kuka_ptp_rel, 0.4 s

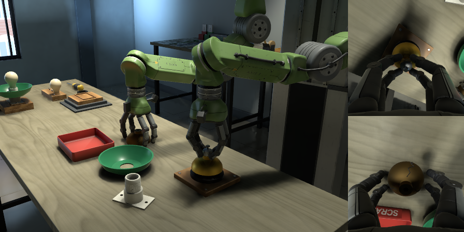R joints 26 -13 44 70 135 126 19, 428 -367 15, 0 0 -100, 0 100 0, 89, tips 19 -53 147, 18 52 147, -18 53 147, -18 -52 147. L joints -30 -6 65 43 134 128 -82, 471 -29 87, -1 0 -100, 39 -92 0, 14, tips 18 15 146, 18 -15 147, -18 -14 146, -18 15 147. Torso joints 766. Base. Camera 1129 482 480, -68 -65 -33, -69 72 0

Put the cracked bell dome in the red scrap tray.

R: PTP_REL {A1 -0.01, A2 0.02, A3 -0.05, A4 -0.02, A5 0.03, A6 -0.06, A7 0.04}
R: GRIP(89.2)
L: PTP_REL {A1 -0.10, A2 2.25, A3 -6.41, A4 6.34, A5 -2.66, A6 3.78, A7 42.94}
L: GRIP(13.8)
